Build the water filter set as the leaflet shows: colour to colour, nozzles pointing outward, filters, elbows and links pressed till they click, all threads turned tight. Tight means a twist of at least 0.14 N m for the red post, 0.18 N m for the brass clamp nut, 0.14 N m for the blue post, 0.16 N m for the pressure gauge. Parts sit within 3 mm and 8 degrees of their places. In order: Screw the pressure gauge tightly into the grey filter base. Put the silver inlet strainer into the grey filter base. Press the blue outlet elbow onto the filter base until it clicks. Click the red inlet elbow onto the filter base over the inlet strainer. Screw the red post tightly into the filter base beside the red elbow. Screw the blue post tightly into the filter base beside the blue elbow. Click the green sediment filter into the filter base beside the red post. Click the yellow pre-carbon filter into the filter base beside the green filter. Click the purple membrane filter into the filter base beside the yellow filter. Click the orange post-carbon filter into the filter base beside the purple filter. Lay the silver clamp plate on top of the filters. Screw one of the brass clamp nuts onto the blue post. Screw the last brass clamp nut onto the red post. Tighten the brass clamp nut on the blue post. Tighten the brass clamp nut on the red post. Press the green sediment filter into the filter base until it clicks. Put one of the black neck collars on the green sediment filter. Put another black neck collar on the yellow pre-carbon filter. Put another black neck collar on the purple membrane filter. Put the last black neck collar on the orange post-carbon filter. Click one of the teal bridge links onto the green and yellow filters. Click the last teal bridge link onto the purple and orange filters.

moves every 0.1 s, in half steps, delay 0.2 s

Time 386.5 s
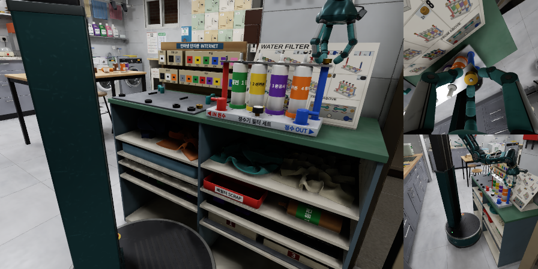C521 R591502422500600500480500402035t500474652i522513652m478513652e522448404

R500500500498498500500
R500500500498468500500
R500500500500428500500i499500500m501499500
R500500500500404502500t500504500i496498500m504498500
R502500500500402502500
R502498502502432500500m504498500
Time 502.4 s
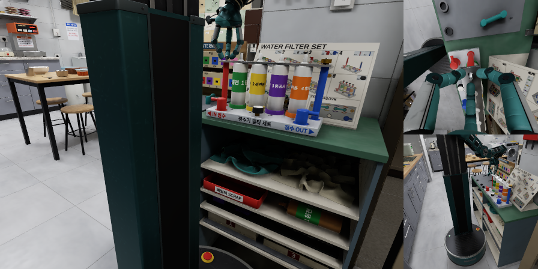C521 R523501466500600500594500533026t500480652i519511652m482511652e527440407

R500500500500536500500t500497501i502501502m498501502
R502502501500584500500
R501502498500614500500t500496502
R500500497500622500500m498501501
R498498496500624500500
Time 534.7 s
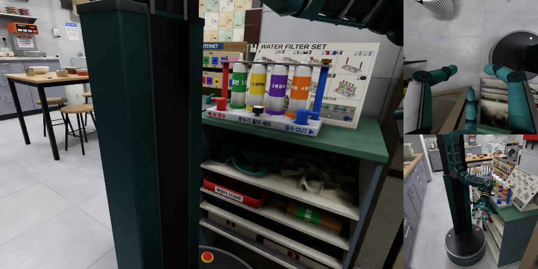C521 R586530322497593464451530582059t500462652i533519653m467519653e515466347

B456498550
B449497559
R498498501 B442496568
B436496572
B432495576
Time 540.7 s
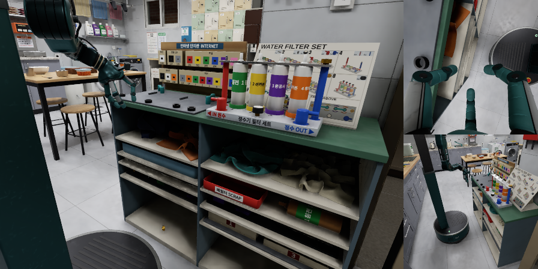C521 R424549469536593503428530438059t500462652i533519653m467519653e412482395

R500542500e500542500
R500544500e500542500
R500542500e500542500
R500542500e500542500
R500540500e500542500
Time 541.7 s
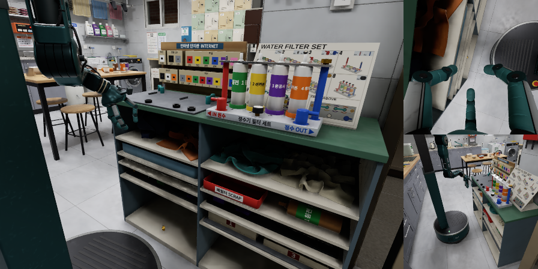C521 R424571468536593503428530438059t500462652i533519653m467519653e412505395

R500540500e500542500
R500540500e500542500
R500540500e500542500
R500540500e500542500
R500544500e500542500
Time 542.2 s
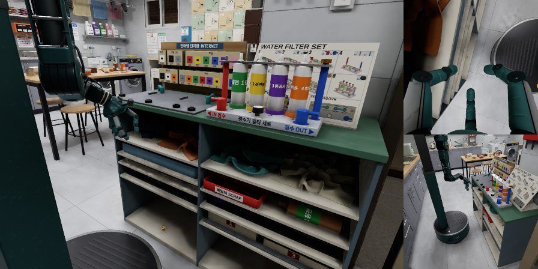C521 R424582469536593503428530438059t500462652i533519653m467519653e412516395

R500544500e500542500
R500542500e500542500
R500538500e500542500
R500542500e500542500
R500542500e500542500
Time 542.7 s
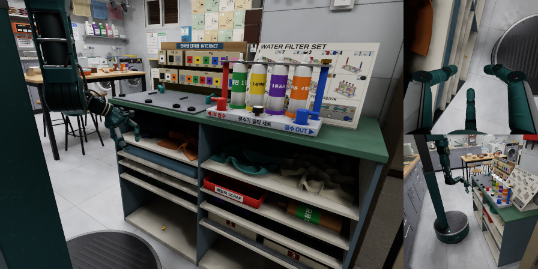C521 R424593469536593503428530438059t500462652i533519653m467519653e412527395

R500542500e500542500
R500542500e500542500
R500544500e500542500
R500542500e500542500
R500540500e500542500
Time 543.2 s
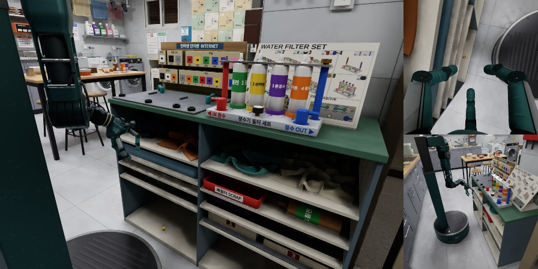C521 R424604469536593503428530438059t500462652i533519653m467519653e412538395

R500542500e500542500
R500542500e500542500
R500542500e500542500
R500540500e500542500
R500542500e500542500
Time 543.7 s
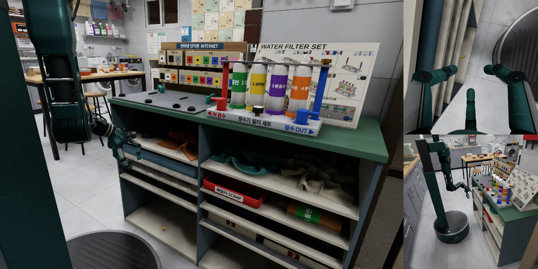C521 R424615469536593503428530438059t500462652i533519653m467519653e412549395

R500540500e500542500
R500538500e500542500
R500534500e501542497
R500528500e501540497
R500520500e501528497
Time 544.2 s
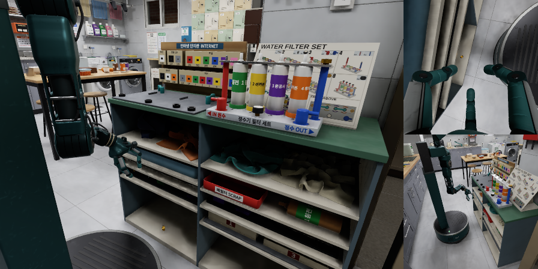C521 R424625469536593503428530438059t500462652i533519653m467519653e412560395

R500514500e500516500
hold
hold
hold
hold
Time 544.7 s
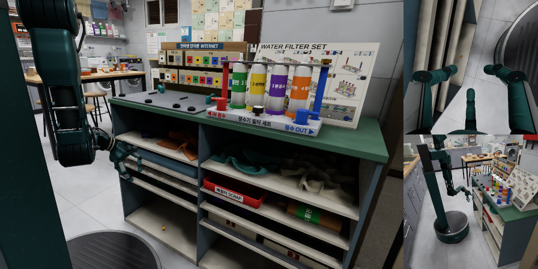C521 R424629469536593503428530438059t500462652i533519653m467519653e412566395

R500502500
R500506500
R500512500e500512500
R500520500e500522500
R502526499e501530497
R502532499e499532498
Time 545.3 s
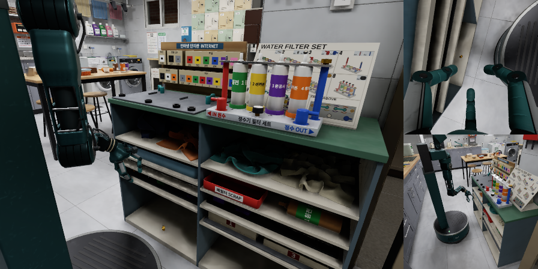C521 R424631469536593503428530438059t500462652i533519653m467519653e412567395

R500538500e500538500
R500544500e500542500
R500550500e499544503
R500552500e499542503
R498548501e499542503
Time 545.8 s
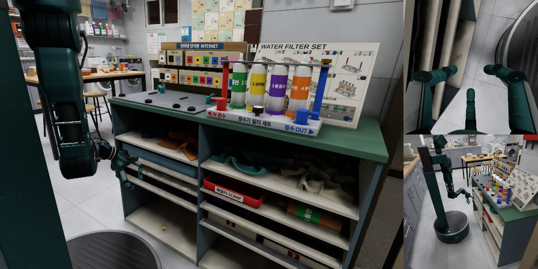C521 R424641469536593503428530438059t500462652i533519653m467519653e412576395

R498544501e500542500
R500542500e500542500
R500542500e500542500
R500542500e500542500
R500540500e500542500
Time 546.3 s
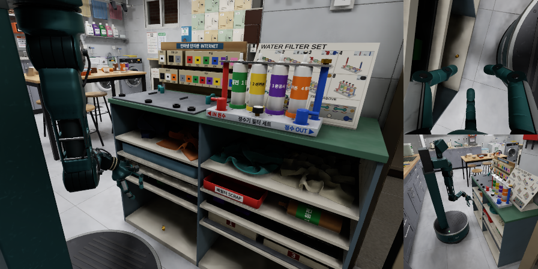C521 R424653469536593503428530438059t500462652i533519653m467519653e412587396

R500542500e500542500
R500542500e500542500
R500544500e500542500
R500542500e500542500
R500540500e500542500
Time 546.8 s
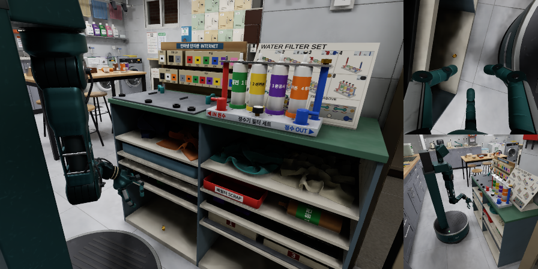C521 R424664469536593503428530438059t500462652i533519653m467519653e412598396

R500540500e500542500
R500540500e500542500
R500540500e499542498
R500544500e500542500
R500544500e500542500
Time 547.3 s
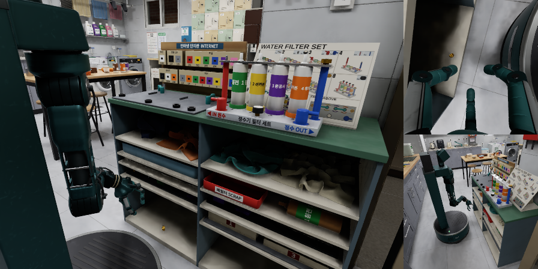C521 R424675469536593503428530438059t500462652i533519653m467519653e412609396

R500542500e500542500
R500540500e499542498
R500544500e500542500
R500542500e500542500
R500540500e500542500
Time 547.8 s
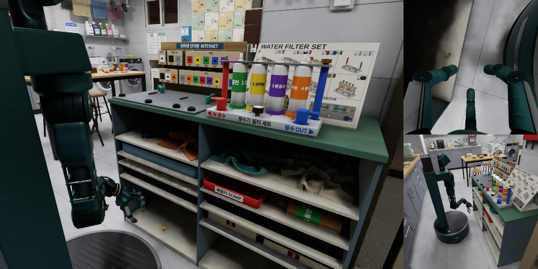C521 R424686469536593503428530438059t500462652i533519653m467519653e412620396

R500540500e500542500
R500544500e500542500
R500540500e500542500
R500540500e499542498
R500542500e500542500
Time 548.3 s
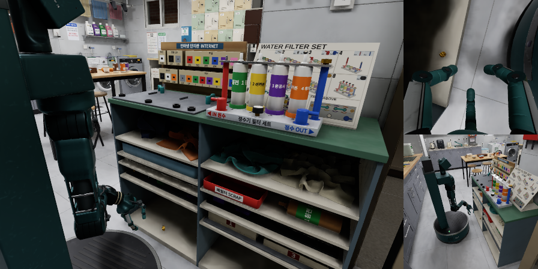C521 R424698469536593503428530438059t500462652i533519653m467519653e412631396

R500544500e500542500
R500542500e500542500
R500540500e500542500
R500540500e500542500
R500542500e500542500
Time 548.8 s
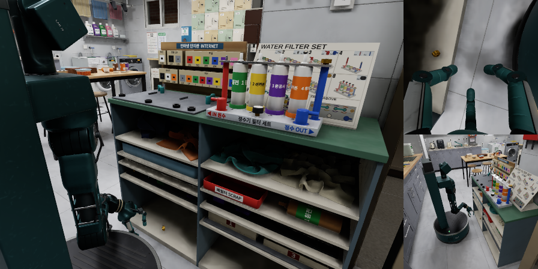C521 R424709469536593503428530438059t500462652i533519653m467519653e412642396

R500542500e500542500
R500540500e501542497
R500534500e501542497
R500528500e501540497
R500520500e501528497
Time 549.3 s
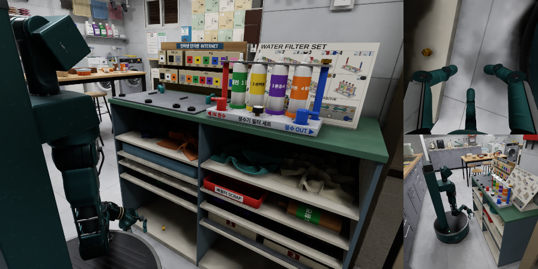C521 R424719469536593503428530438059t500462652i533519653m467519653e412653395

R501514497e500516500
hold
hold
hold
R506502508501500502500t500505500i496497500m504497500
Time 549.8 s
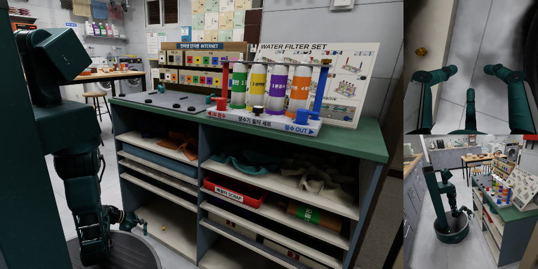C521 R424723468536593503428530438059t500462652i533519653m467519653e412660395

R516504517503500503500
R529506531508500508500t500505500i496497500m505497500
R540508541509502511500t500502500i499499500m501499500
R552510554510502513500t500506498i492495497m508495497
R560512561513500514500t500502500i498499500m502499500
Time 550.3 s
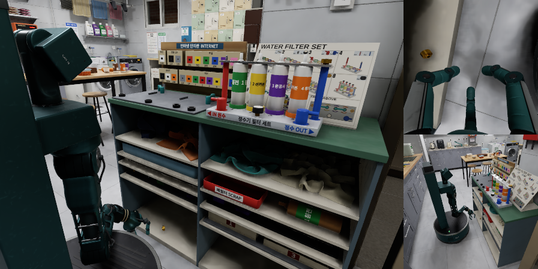C521 R428724473532595506426529439049t500467652i529517652m472516653e412660396

R563512564515500513500t500506498i492495497m508495497
R560512563515502513500t500514496i483490493m517490493
R555512556512502512500t500499501i502501501m498501501
R548510549511500510500
R535506535508500508500
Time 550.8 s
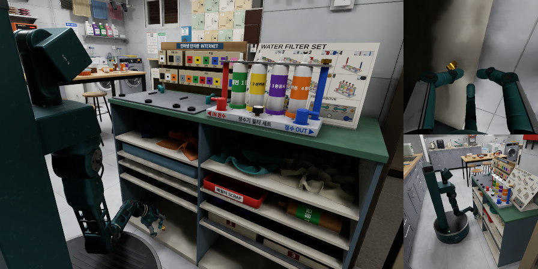C521 R443727489520597516422525443022t500478649i516509648m485509648e413659405

R520504522507500506500
R509502511
R503500503
hold
hold
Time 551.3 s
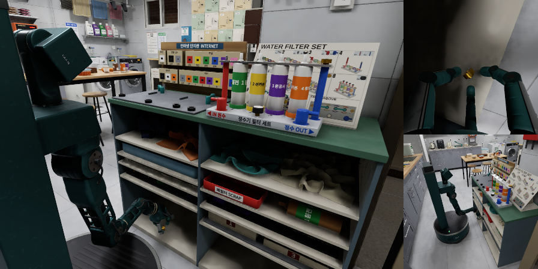C521 R450728496514597522421524444043t500470652i526515652m474515652e416658412

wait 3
R496506502498500501500
R495512502495500502500
R495518502
R496520502497500503500
R497520499495500504500
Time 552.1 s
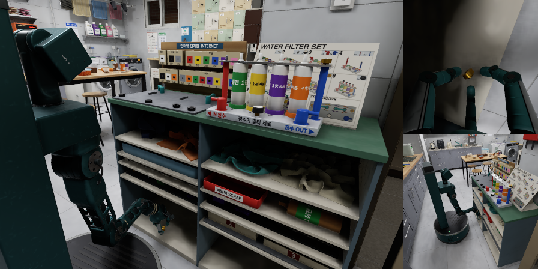C521 R449730496514597520421523444043t500470652i526515652m474515652e416658413

R497514499
R496508500498500501500
R493508499
R490506498
R489506494i502501502
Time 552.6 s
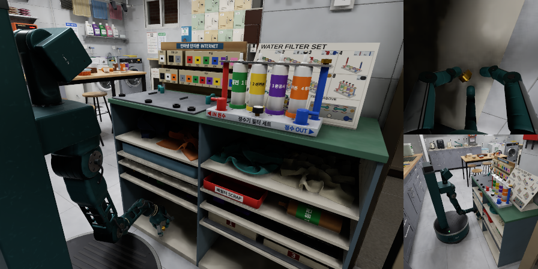C521 R448733496512598517420520443042t500470652i525514651m474515652e416657416

R489504494i503502502
R489502494
R489500496i505503503
R489500496i505503502
R491502495i505503502
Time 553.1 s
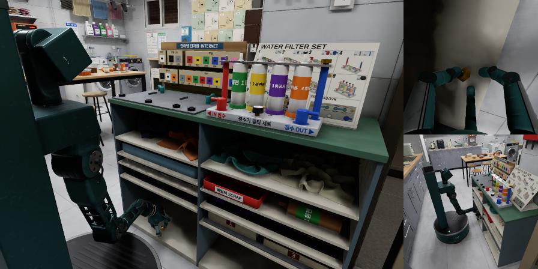C521 R446733496512598517420520443041t500470652i524514651m474515652e416657415

R491502495i505503502
hold
hold
hold
hold
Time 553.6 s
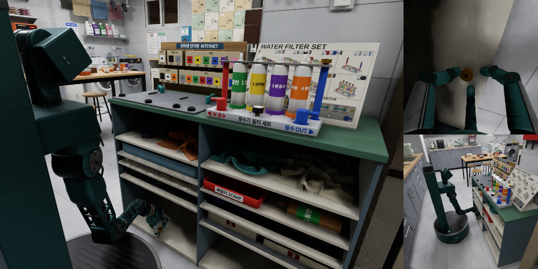C521 R444733495512598517420520443043t500470652i526515653m474515652e415658414

hold
R502502499496496502500i504503501
R503502501493490503500
R507504506491484504500
R510504509489480505500i503502500
R510504509491482504500
R507504506493486503500
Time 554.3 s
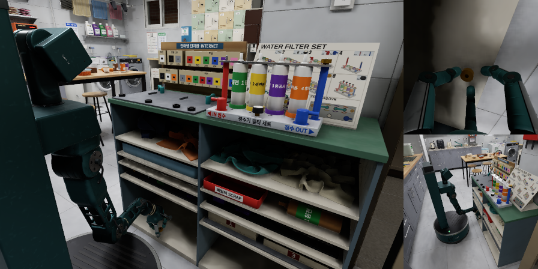C521 R445733496509599513424515437044t500470652i527516653m474515652e416657415

R503504503496492502500i501501500
R503506501
Ri499500500
R499506498
Rt500503500m502499500
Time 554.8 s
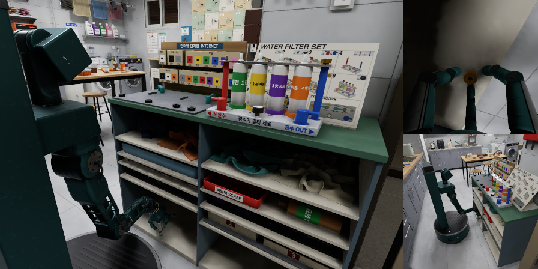C521 R446734497505600508430510429045t500470652i529517652m474515652e418656419

Rt500505500i497498501m504498500
Rt500505500
Rt500505500m504498500
Rt500505500i496498500m504498500
Rt500505500i496498500m504498500
Rt500505500i496498500m504498500
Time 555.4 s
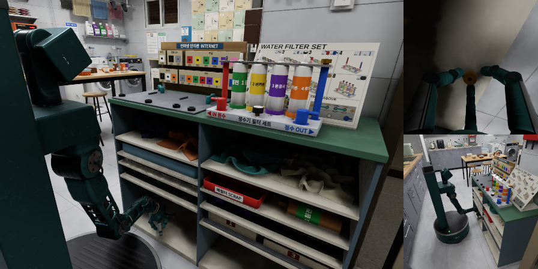C521 R446734497506600508430510429037t500476652i527516652m478513652e418656419

Rt500505500i497498500m504498500
R500504500t500505500i497498501m504498500
Rt500505500i497498501m504498500
Rt500505500i497498501m504498500
Rt500504498i496498498m505497497
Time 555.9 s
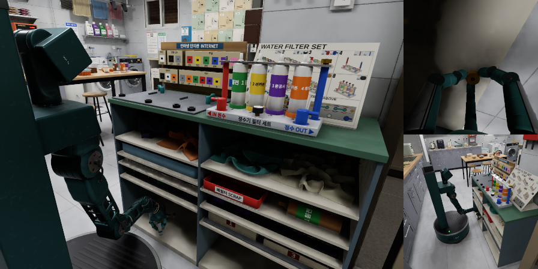C521 R446734497506600508430510429025t500483653i522513652m483510652e418656419

Rt500512493i484491492m516491490
Rt500520488i474485485m526485482
Rt500522487i472484483m527484481
hold
Rt500520488
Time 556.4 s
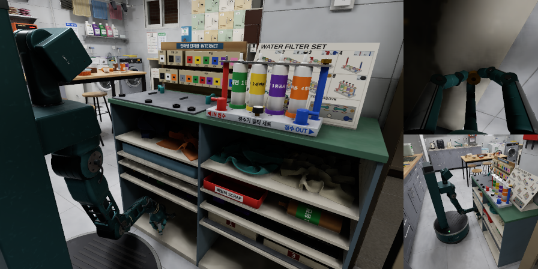C521 R446734497506600508430510429019t500487652i521512651m486508651e418656419

hold
Rm526486482
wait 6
Rm526486482
Rm526487482
Rm526487482
Rm526487482
Rt500515492i478488489m521490488
Rt500505498i492496497m507496497
Rt500499500i501500500m499500500
Rt500499500
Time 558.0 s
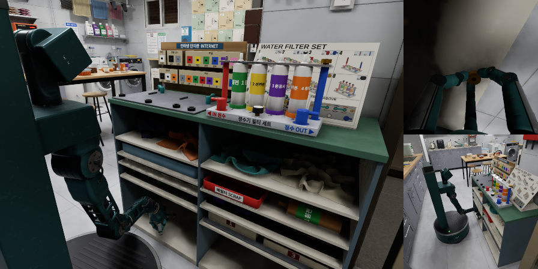C521 R446734497506600508430510429019t500487651i521512651m486508651e418656419

R499502498t500499499i502501500m499501499
Rt500499499i502501500m499501499
Rt500493500i506503501m495503500
R499500498t500486500i509505501m491505500
R500498496498500501500t500489501i511506502m493504501
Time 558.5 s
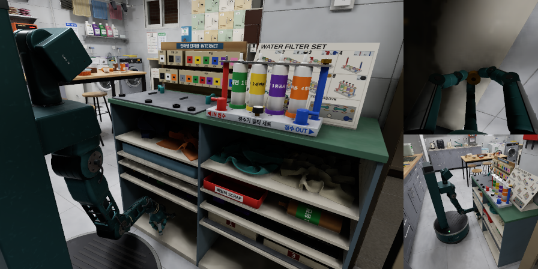C521 R446734497506599508430510429024t500484651i522513651m484509651e418656419

R499498494496500502500i510506502
R499500494496500502500i508505502
hold
R500502496499500503500
hold
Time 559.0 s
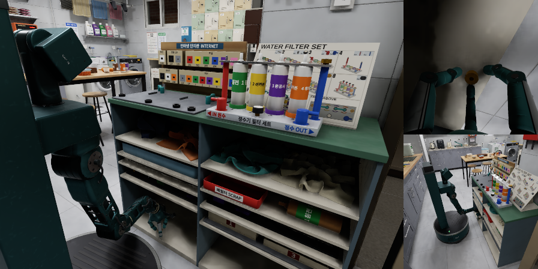C521 R446733496505600507430508429046t500472652i532519652m476514652e418656418

Rt500505500i497498500m504498500
Ri496497500
Rt500505500i495497500m504498500
Rt500505500i495497500m504498500
Rt500505500i495497500m504498500
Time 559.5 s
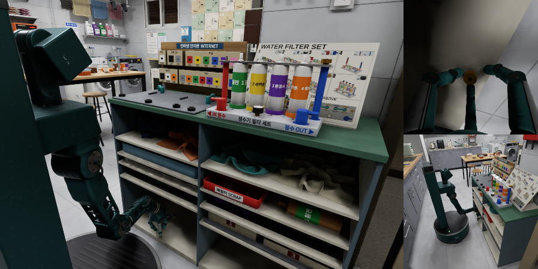C521 R446733495504600506430507429041t500475652i532518653m478512652e418656418

Rt500505500i496497500m504498500
Rt500505500i496497500m504498500
Rt500505500i496498500m504497500
Rt500505500i496498500m504497500
Rt500505500i496498500m505497500
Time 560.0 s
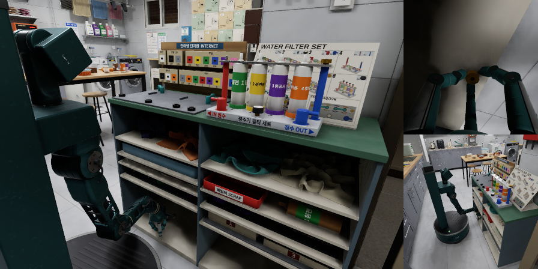C521 R446734495504600506430507429028t500482653i525515652m483510653e418656418

Rt500501499i499499499m502499499
R500500500t500509495i488493495m512493493
Rt500518490i477487488m522487485
Rt500523486i471483482m528484479
Rt500521487
